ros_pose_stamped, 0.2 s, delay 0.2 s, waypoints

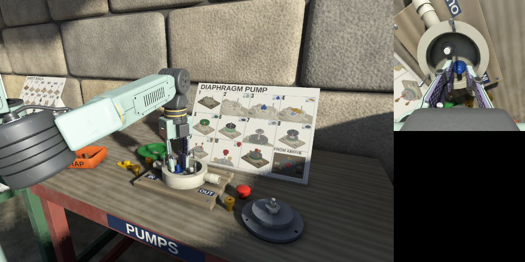R 507 -354 58, 0 0 -100, -90 43 0, 29. Base. Camera 7 -710 372, 82 47 -33, 49 -87 -1
pose: {position: {x: 0.5068, y: -0.3536, z: 0.0583}, orientation: {x: 0.536, y: -0.844, z: -0.001, w: 0.001}}
gripper: {position: 0.0287}
base: {forward: 0.0000, left: 0.0000, turn_left: 0.000}

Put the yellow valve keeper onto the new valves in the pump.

pose: {position: {x: 0.5071, y: -0.3525, z: 0.1037}, orientation: {x: 0.536, y: -0.844, z: -0.002, w: 0.001}}
gripper: {position: 0.0286}
base: {forward: 0.0006, left: 0.0004, turn_left: 0.000}
